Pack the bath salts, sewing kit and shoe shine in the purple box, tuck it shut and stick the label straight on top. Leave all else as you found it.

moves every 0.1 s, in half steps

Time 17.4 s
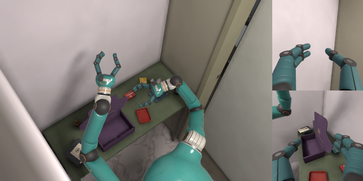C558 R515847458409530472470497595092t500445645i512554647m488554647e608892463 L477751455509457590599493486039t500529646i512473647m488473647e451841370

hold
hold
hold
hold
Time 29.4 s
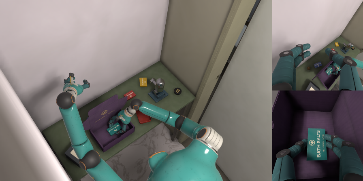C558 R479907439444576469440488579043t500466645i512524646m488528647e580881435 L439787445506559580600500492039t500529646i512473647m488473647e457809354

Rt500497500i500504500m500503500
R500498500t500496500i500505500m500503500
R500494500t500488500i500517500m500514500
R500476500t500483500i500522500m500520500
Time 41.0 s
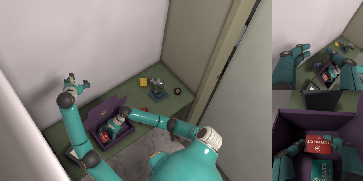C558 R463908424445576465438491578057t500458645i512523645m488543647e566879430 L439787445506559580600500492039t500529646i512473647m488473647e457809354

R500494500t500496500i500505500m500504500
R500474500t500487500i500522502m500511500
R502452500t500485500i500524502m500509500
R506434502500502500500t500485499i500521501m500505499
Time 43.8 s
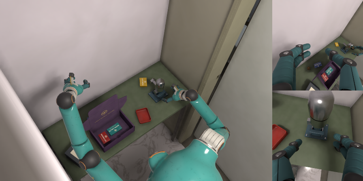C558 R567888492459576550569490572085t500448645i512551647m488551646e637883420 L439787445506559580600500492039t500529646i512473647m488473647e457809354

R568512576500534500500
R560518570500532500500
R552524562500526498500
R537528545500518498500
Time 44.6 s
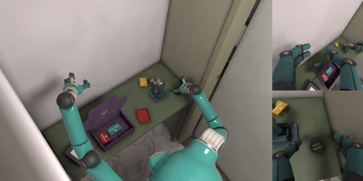C558 R585898512475576560586489549085t500448645i512551647m488551646e635884420 L439787445506559580600500492039t500529646i512473647m488473647e457809354

hold
hold
hold
R500512498t500504500i500495500m500494500
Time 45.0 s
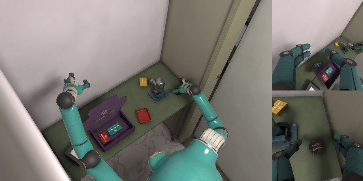C558 R585898512475576560586489549085t500448645i512551647m488551646e635884419 L439787445506559580600500492039t500529646i512473647m488473647e457809354

R500526496
R500534496i500495500
R500532496t500503500
R500528498
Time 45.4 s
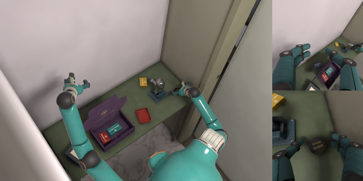C558 R585905511475576560586489549076t500452645i512546647m488545646e635886416 L439787445506559580600500492039t500529646i512473647m488473647e457809354

R500524500t500504500i500495500m500495500
R498518500t500501500i500499500m500499500
R498512500t500505500i500495500m500495500
R500506500t500499500i500502500m500502500
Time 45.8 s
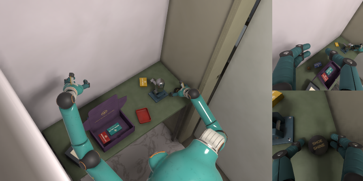C558 R584908511475576560586489549070t500455645i512542647m488542646e634887415 L439787445506559580600500492039t500529646i512473647m488473647e457809354

hold
hold
hold
Rt500504500i500496500m500495500
Rt500512500i500488500m500488500
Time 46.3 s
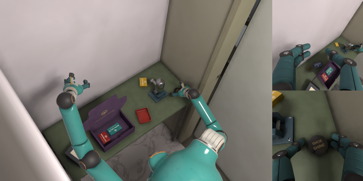C558 R585908511475576560586490549072t500455645i512544647m488544646e634887415 L439787445506559580600500492039t500529646i512473647m488473647e457809354

Rm500488500
Rt500512500i500488500m500488500
Rt500501500i500499500m500499500
Rt500511498i500491498m500490498
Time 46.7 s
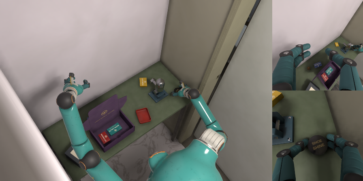C558 R585908512475576560586489549049t500466645i512532647m488534647e634887415 L439787445506559580600500492039t500529646i512473647m488473647e457809354

Rt500521494i500484496m500482496
Rt500528491i500478494m500476494
Rt500524492i500484496m500476494
Rt500525491i500487496m500471492
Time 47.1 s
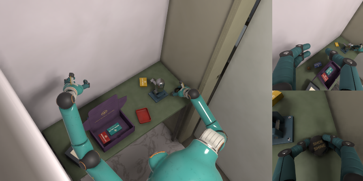C558 R585908511475576560586489549038t500472644i512521644m488534646e634887415 L439787445506559580600500492039t500529646i512473647m488473647e457809354

Rm500471493
Rt500524492i500489496m500472493
Rt500523493i500490497
R500500500t500521493m500474494
R500480500i500491497
R498458498t500520494m500475494
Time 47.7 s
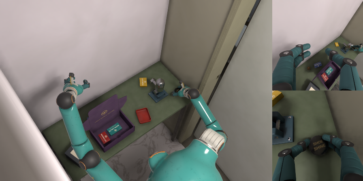C558 R585907511476576560586489549036t500472644i512519644m488534647e634887415 L439787445506559580600500492039t500529646i512473647m488473647e457809354

R490446488500498502500t500518495i500493498
R477452471500496500500t500513497i500501501m500479496
R456458451500494500500t500508498i500506502m500482497e498500504
R438466436500492502500t500504500i500509503m500485498e492506498
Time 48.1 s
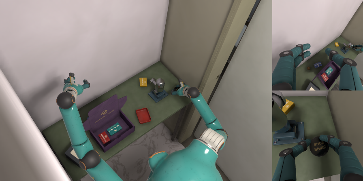C558 R579896505473576559585489552033t500474645i512514643m488534647e634886417 L439787445506559580600500492039t500529646i512473647m488473647e457809354

R430476428500490502500t500501500i500509503m500488498
R422480426500488502500t500501500i500508502m500490499
R418482429500488500500t500501500i500506501m500492499
R416482433500490500500
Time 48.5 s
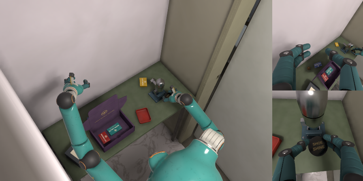C558 R562892489468575557581490558041t500469646i512524646m488532647e629889417 L439787445506559580600500492039t500529646i512473647m488473647e457809354

R412482437500490502500t500506499i500500499m500491498e452510514
R410482441500488502500t500510497i500497499m500489497e447508518
R410482443500488502500t500513497i500494499m500487497e439508520
R408482443500490502500t500514496i500494499m500485497e431508518
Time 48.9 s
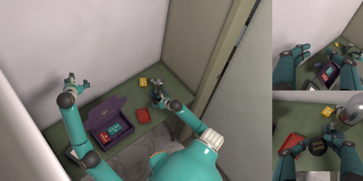C558 R543888476463575555576490564040t500470645i512523645m488532647e617891420 L439787445506559580600500492039t500529646i512473647m488473647e457809354

R408482443500490502500t500515496i500494499m500483496e426504516
R408484445500488502500t500513496m500484496
R408486443500488502500t500507499i500503501m500488498
R408486443500488502500t500502500i500507502m500491499
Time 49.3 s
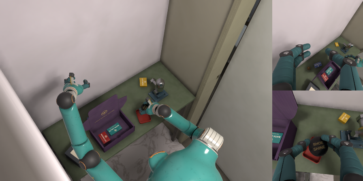C558 R522885464458574552571491570037t500472645i512518644m488533647e600892422 L439787445506559580600500492039t500529646i512473647m488473647e457809354

R408486443500488502500t500501500i500508502m500492499e422494502
R408484443500488500500m500491499e420490503
R410482441500490500500e414486499
R410482441500490498500t500507498i500499499m500491498e414482493
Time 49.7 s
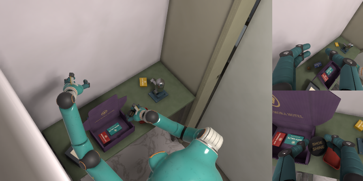C558 R504882453454574549566491575042t500469646i512525646m488532647e582890423 L439787445506559580600500492039t500529646i512473647m488473647e457809354

R412482441498490496500t500510498i500496499m500489498e412478491
R416482443498492496500t500513497i500495499m500487497e418474487
R428492450498494496500t500514496i500494498m500485496e433478484
R443500462500494498500t500514496i500495499m500484496
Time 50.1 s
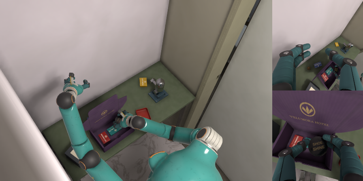C558 R484878439453576545560490579038t500471645i512521645m488532647e564885420 L439787445506559580600500492039t500529646i512473647m488473647e457809354

R465514475t500507498i500501500m500489497
R482518487500498500500t500503500i500505502m500491499
R492514494t500502500i500506502
Rt500503499i500504501m500490498
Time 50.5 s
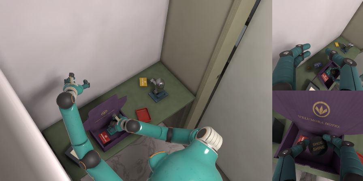C558 R478881436453576545559489580040t500470646i512523646m488532647e561885417 L439787445506559580600500492039t500529646i512473647m488473647e457809354

Rt500506499i500501500m500490498
Rt500508498i500499499m500490498
R500502500t500512497i500496498m500488497
R498520500t500515496i500494498m500485496
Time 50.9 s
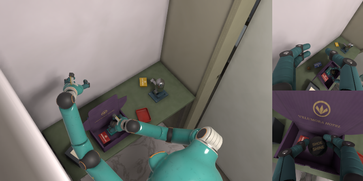C558 R478881435453576545559489580041t500469646i512523646m488531647e561885417 L439787445506559580600500492039t500529646i512473647m488473647e457809354

R494540498t500515496i500494499m500484496
R494554498500498502500m500483496
R498558498t500512497i500498500m500484497e530518493
R500554500t500506499i500504501m500488498e528514495
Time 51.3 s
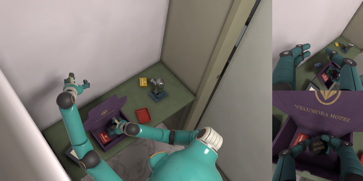C558 R477891435452576544558490581036t500472645i512517644m488532647e567889415 L439787445506559580600500492039t500529646i512473647m488473647e457809354

R500546502t500502500i500507502m500491499e520512493
R500536500i500507502m500492499e516510493
R500528498t500502499i500505501m500491498e510506496
R498518500t500504499
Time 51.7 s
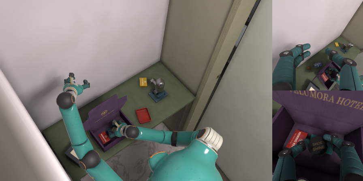C558 R477901435452576544558490581041t500469646i512524646m488532647e570891414 L439787445506559580600500492039t500529646i512473647m488473647e457809354

R500514500t500506499i500499500m500490498
R500508500t500510498i500496499m500489498
R500502500t500515496i500493498m500486497
Rt500516496i500493498m500484497
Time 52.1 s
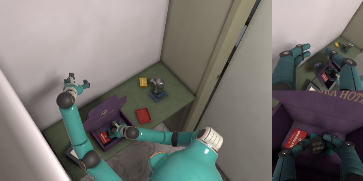C558 R477903435452576544558490581039t500470646i512521645m488531647e571891413 L439787445506559580600500492039t500529646i512473647m488473647e457809354

Rm500483496
Rt500508498i500499500m500489498
R500498500t500502499i500502500m500496499
R500496500t500498500i500503501m500500499
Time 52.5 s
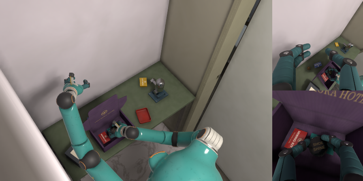C558 R477903435452576544558490581037t500471645i512518644m488533647e571891414 L439787445506559580600500492039t500529646i512473647m488473647e457809354

Rt500497500i500505501m500501500
R500498500t500496500i500505501m500502500
Rt500496500i500507500m500504500
R500494500t500488500i500518501m500512500
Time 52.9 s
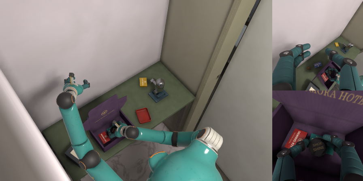C558 R477902435452576544558490581045t500467645i512523645m488535647e571891414 L439787445506559580600500492039t500529646i512473647m488473647e457809354

R500476500t500489500i500519501m500509500
R500454500m500505500
R502432500
R502420500500498500500e465476519
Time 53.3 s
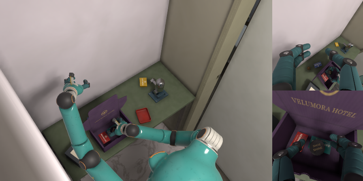C558 R477895435452576544558490581067t500457645i512540646m488543647e567889415 L439787445506559580600500492039t500529646i512473647m488473647e457809354

R504428500500492502500i500502500e477478523
R506446500500486504500e493486520
R506460500498480508500e511496520
R508468500498474510500
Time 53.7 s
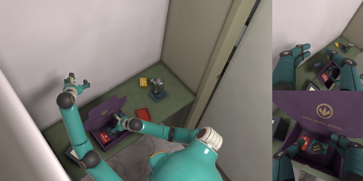C558 R478880435445574538550492586069t500456645i512543646m488543647e565886419 L439787445506559580600500492039t500529646i512473647m488473647e457809354

R510470502498470512500
R510468500498468512500
R510468500500468512500
R508470502500468514500
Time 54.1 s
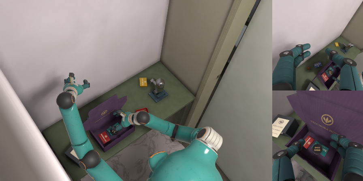C558 R480872435431569523529496596069t500456645i512543646m488543647e571886424 L439787445506559580600500492039t500529646i512473647m488473647e457809354

R508472502498468514500
R508474502498468512500
R508474500498468512500
R508474500498468512500
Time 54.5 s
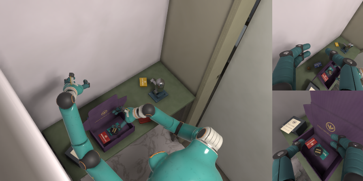C558 R481866434421561504505499600069t500456645i512543646m488543647e576885428 L439787445506559580600500492039t500529646i512473647m488473647e457809354

R508476500498472510500
R506480502498478510500
R504486502498484508500
R502490502500488504500
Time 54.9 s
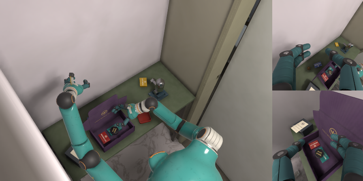C558 R482862434417555489487500599069t500456645i512543646m488543647e579884431 L439787445506559580600500492039t500529646i512473647m488473647e457809354

R502494500500494502500
hold
hold
hold
B499498500
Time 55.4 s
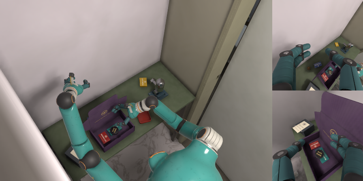C558 R483861434417555487484500599069t500456645i512543646m488543647e579884431 L439787445506559580600500492039t500529646i512473647m488473647e457809354

B496492500
B490484500
B486477500
B482472500
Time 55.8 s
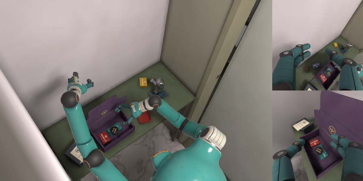C558 R489861436417555487484500599069t500456645i512543646m488543647e586884433 L445787447506559580600500492039t500529646i512473647m488473647e463809356

B481470500
B481470500
B483473500
B486478501
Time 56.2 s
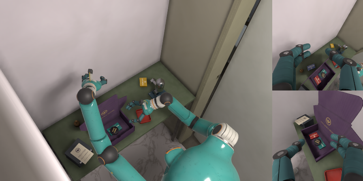C558 R503861439417555487484500599069t500456645i512543646m488543647e601884437 L459787451506559580600500492039t500529646i512473647m488473647e478809360

B491485501
B496492500
hold
hold
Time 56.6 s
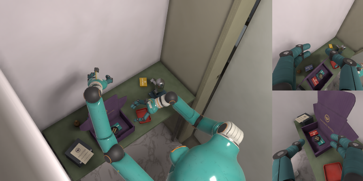C558 R509861441417555487484500599069t500456645i512543646m488543647e606884439 L466787453506559580600500492039t500529646i512473647m488473647e483809361

hold
hold
hold
hold
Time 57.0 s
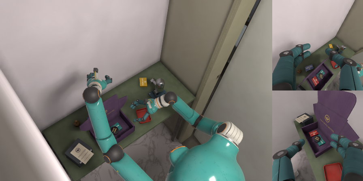C558 R509861441417555487484500599069t500456645i512543646m488543647e605884438 L465787453506559580600500492039t500529646i512473647m488473647e483809361

hold
hold
hold
R491488518502490504500t500506500i500494500m500495499 L490520488496504502500
R479474539504480508500t500512500i500488500m500488499 L477544473492508504500
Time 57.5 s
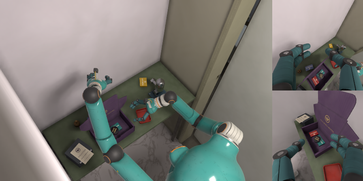C558 R508860442417554485481499598068t500457645i512542646m488542647e605883440 L464789452507560580600501491039t500529646i512473647m488473647e482810360

R472464555506472510500t500512500i500488500 L465564463488512504500
R468458563506468512500t500511500i500489500m500488500 L459572457486514506500
R466454567506466514500t500507499i500495500m500495500 L456576453484514507500
R464456565508466514500t500502500 L458578451484514507500
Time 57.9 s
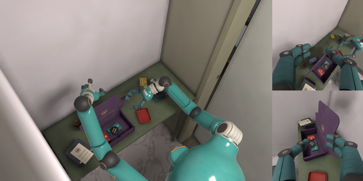C558 R501851455418548467459493591041t500471645i512529646m488529646e599872449 L456804442511568573598504482039t500529646i512473647m488473647e477817355

R466460559508470514500t500505499i500496499m500497499 L458578451484516507500
R468466553506474512500t500513497i500489498m500489498 L456578451484516507500
R467478535504480508500t500502500i500498500m500498500 L458578453484514507500
R468490515504486506500t500496501m500501501 L459580455484514509500
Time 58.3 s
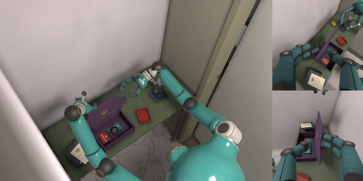C558 R494843466423542452442485580026t500479643i512523645m488523645e589858455 L447821432515576563595506470039t500529646i512473647m488473647e473824348

R472502501 L461580455484516509500
R480506495502498502500 L461578455484514507500
R490506494 L458576453484514507500
L456574453486514504500
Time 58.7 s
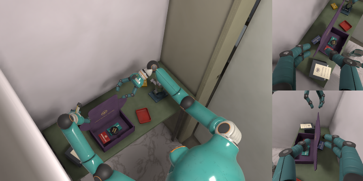C558 R490844465424541450440482578037t500472645i512526646m488527646e585855454 L438839421517584551591507458039t500529646i512473647m488473647e470828343

L463564459490514502500
R500500500 L469560467494512500500
L477550481496508500500
L488540494496504500500
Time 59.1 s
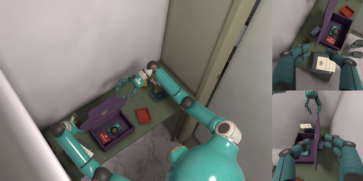C558 R490844465424541451440482578037t500472645i512526646m488527646e586856454 L431852414521587545587505450039t500529646i512473647m488473647e469830340

L498528502
L502520506
L500510504500500502500
hold
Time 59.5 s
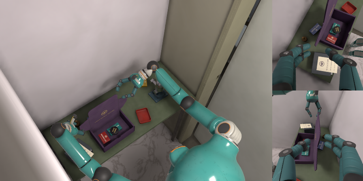C558 R490844465424541451440482578037t500472645i512526646m488527646e586856454 L430857415521587544586505450039t500529646i512473647m488473647e470831341

hold
R486510494
R472520489
R468520485500498498500
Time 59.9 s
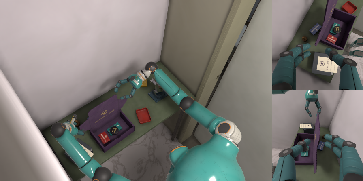C558 R487846464424541450440482578037t500472645i512526646m488527646e584856453 L430857415521587544586505450039t500529646i512473647m488473647e470831341

R471514483
R478510485
R486510488
R492506494
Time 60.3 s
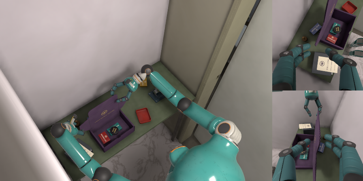C558 R482849461424542450439483577037t500472645i512526646m488527646e581855451 L430857415521587544586505450039t500529646i512473647m488473647e470831341

hold
hold
hold
Rt500504500i500496500m500495500
hold
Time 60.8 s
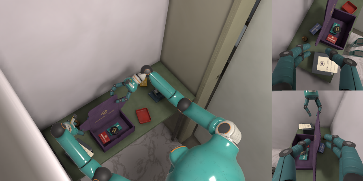C558 R481849461424542450439483577034t500473645i512525646m488525646e580855451 L430857415521587544586505450039t500529646i512473647m488473647e470831341

Rt500504500
Rt500504500i500496500m500495500
Rt500504500i500496500m500495500
Rt500504500
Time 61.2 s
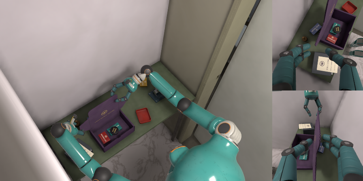C558 R481849461424542450439483577024t500478645i512520646m488519646e581855451 L430857415521587544586505450039t500529646i512473647m488473647e470831341

Rt500504500i500496500m500495500
Rt500504500i500496500m500495500
Rt500504500m500495500
Rt500504500i500496500m500495500
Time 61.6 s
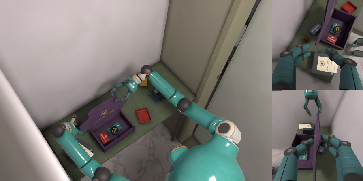C558 R481849461424542450439483577015t500483645i512516646m488514646e581855451 L430857415521587544586505450039t500529646i512473647m488473647e470831341

Rt500504500i500496500m500495500
Rt500504500m500495500
Rt500504500i500496500m500495500
Rt500504500i500496500m500495500
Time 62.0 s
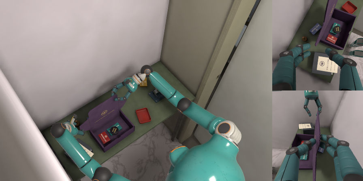C558 R481849461424542450439483577005t500488645i512512646m488508647e581855451 L430857415521587544586505450039t500529646i512473647m488473647e470831341

Rt500504500i500496500m500495500
Rt500504500i500496500
Rt500502500i500496500
Rt500504498i500497499m500496498
Rt500514493i500490495m500488494
Rt500523487i500483491m500481490
